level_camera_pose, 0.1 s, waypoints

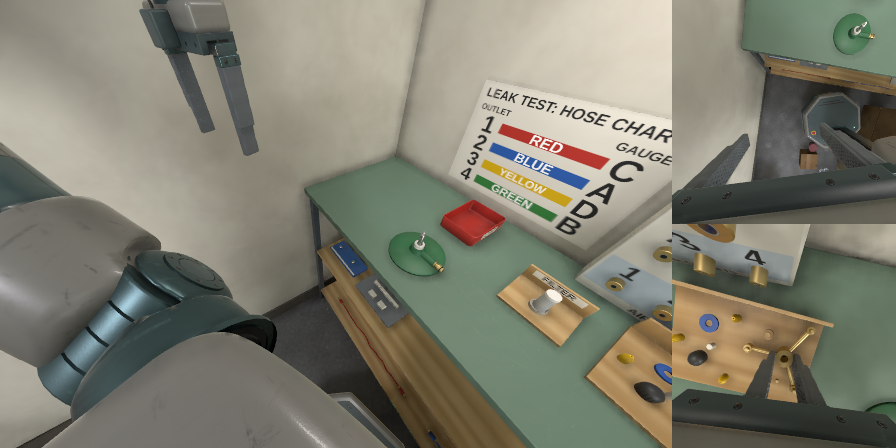R 652 448 -48, 0 100 0, 57 0 -82, 31. L -192 162 387, 0 100 0, 77 0 -64, 128. Base. Camera 489, 0 70 71, 100 0 0
R663612238500600500557500418031 L452540347500600500577500436128 B500500500

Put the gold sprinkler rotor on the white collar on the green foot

R663605238500600500557500418021 L452541347500600500577500436128 B500500501
